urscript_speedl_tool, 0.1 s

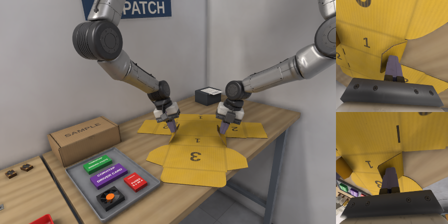R 197 413 755, -28 96 6, 94 29 -19, 0. L -5 413 793, 29 96 -5, -94 29 18, 0. Base. Camera 1321, -3 39 92, 100 6 0

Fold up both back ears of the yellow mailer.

speedl(in_tool([0.001, -0.046, 0.094, -0.08, 0.00, 0.00]), a=5) # right
rq_move(254) # right
speedl(in_tool([0.004, -0.046, 0.095, -0.06, -0.01, 0.01]), a=5) # left
rq_move(255) # left
set_base([0.000, 0.000, 0.00])
